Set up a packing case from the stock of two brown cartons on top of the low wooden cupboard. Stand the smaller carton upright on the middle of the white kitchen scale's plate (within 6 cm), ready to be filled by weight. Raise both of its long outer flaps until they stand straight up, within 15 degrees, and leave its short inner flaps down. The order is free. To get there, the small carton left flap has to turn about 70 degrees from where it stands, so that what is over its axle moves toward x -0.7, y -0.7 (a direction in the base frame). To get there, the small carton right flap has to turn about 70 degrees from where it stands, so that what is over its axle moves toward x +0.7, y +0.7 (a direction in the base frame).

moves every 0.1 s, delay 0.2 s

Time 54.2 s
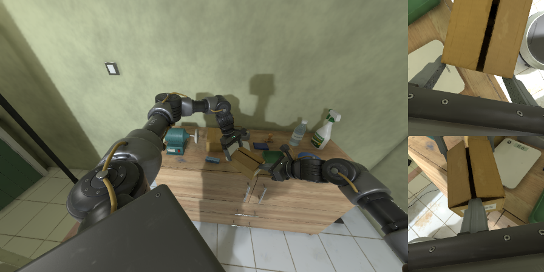C537 R567626357454562563576491564000e600580251 L546633384536590475425511434097e466559376

hold
R500499500
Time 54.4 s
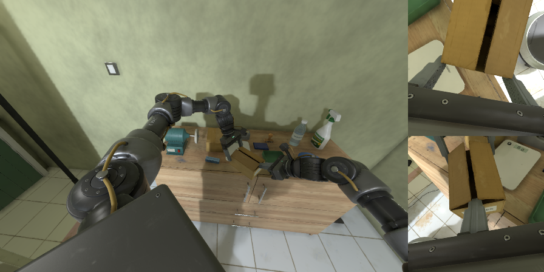C537 R566625358454562563576491564000e600579252 L546633384536590475426511434097e465559376

hold
R500499500500500500540
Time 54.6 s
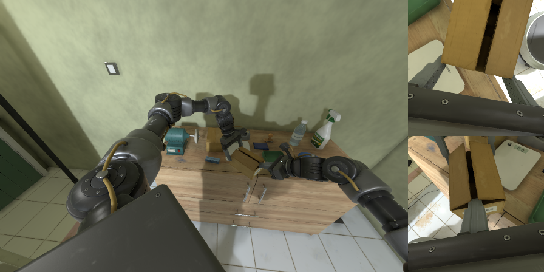C537 R566624358454562563576491564000e600579252 L546633384536590475425511434097e465559376

R500499500500500500540
R499498501500500500540
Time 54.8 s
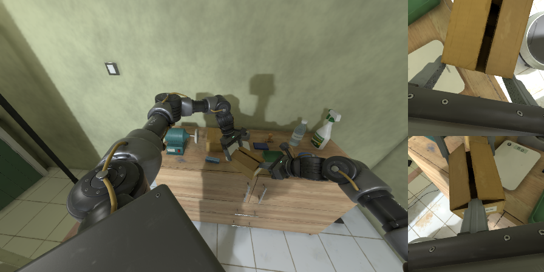C537 R566624358454562563576491564000e600579252 L546633384536590475426511434097e465559376

R499498501500500500540
R499499500500500500540
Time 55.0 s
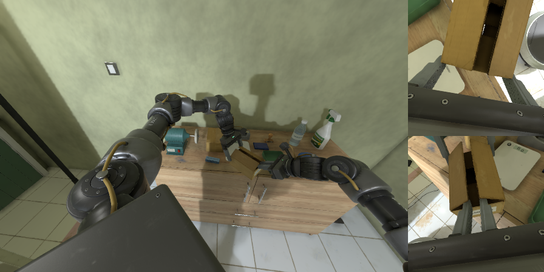C537 R566624358454562563576491564029e600579252 L546633384536590475425511434097e465559376

R500500499500500500529
L500499499
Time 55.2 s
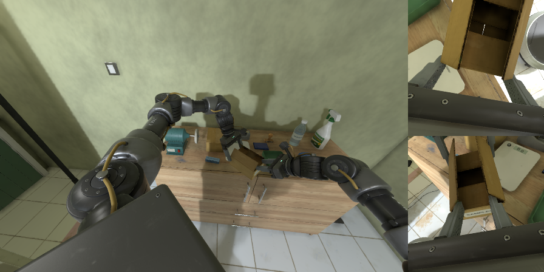C537 R566623358454562563576491564050e600579252 L546633384536590475425511434097e465559376

hold
R500500500
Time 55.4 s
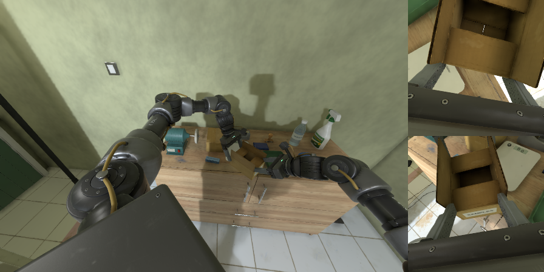C537 R566623358454562563576491564072e600579252 L546633384536590475425511434097e466559376

hold
R502499497
R507497491
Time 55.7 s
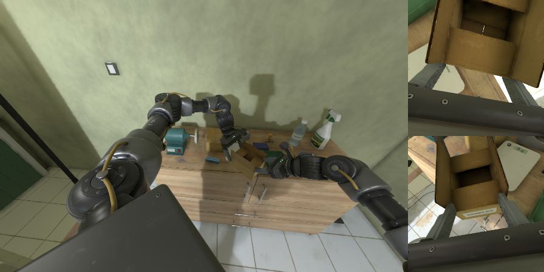C537 R566624358454562563576491564072e600579252 L546633384536590475426511434097e465559376

R514492484497500499500 L500500502500499500500
R519484478493500498500 L500501507500497500500
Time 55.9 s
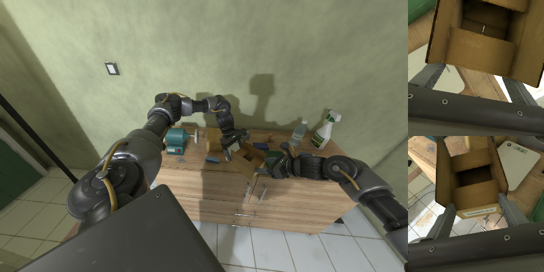C537 R567623357454562563576491564072e600579252 L546633384536590475425511434097e465559376

R521477475489500496500 L500503515499493501500
R520474476487500495500 L499505524498488501500
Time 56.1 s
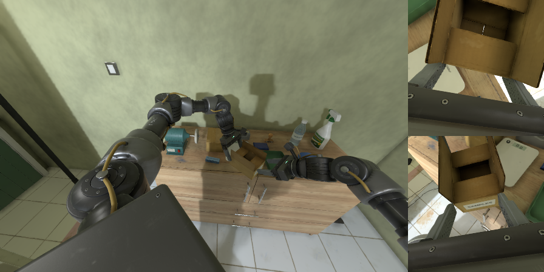C537 R570621353455564562576492564072e603578249 L545633385536590475426511433097e465559376

R516477480487501495500 L499506530498485501500
R511483485490501497500 L499506534498483501500
